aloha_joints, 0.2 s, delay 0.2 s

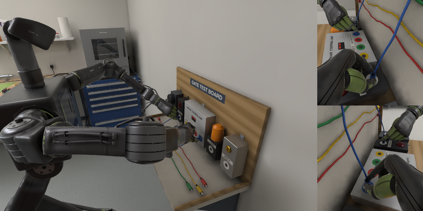R joints 96 32 -124 86 5 -2 31, 629 -78 69, 77 4 -63, -6 100 0, 0, tips 16 37 124, 16 59 126, 7 45 63, -10 43 56, -22 41 51. L joints 101 40 -132 86 41 6 -5, 634 167 70, 77 0 -64, 1 100 0, 0, tips 14 -38 124, 19 -60 125, 7 -45 63, -10 -43 56, -22 -41 51. Torso joints 433. Base. Camera 250 -684 585, 28 86 -42, 94 -33 -4
[1.761, 0.692, -2.306, 1.495, 0.722, 0.101, -0.088, 0.00, 0.014, -0.038, 0.124, 0.019, -0.060, 0.125, 0.007, -0.045, 0.063, -0.010, -0.043, 0.056, -0.022, -0.041, 0.051, 1.678, 0.561, -2.169, 1.506, 0.079, -0.043, 0.547, 0.00, 0.016, 0.037, 0.124, 0.016, 0.059, 0.126, 0.007, 0.045, 0.063, -0.010, 0.043, 0.056, -0.022, 0.041, 0.051, 0.433, 0.000, 0.000, 0.000]

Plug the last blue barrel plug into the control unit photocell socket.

[1.759, 0.671, -2.312, 1.468, 0.726, 0.112, -0.079, 0.00, 0.018, -0.063, 0.113, 0.020, -0.036, 0.114, 0.007, -0.045, 0.063, -0.010, -0.042, 0.056, -0.021, -0.041, 0.051, 1.676, 0.549, -2.173, 1.448, 0.082, -0.010, 0.548, 0.00, 0.019, 0.065, 0.111, 0.021, 0.029, 0.112, 0.007, 0.045, 0.063, -0.010, 0.043, 0.056, -0.021, 0.041, 0.051, 0.433, 0.000, 0.000, 0.000]
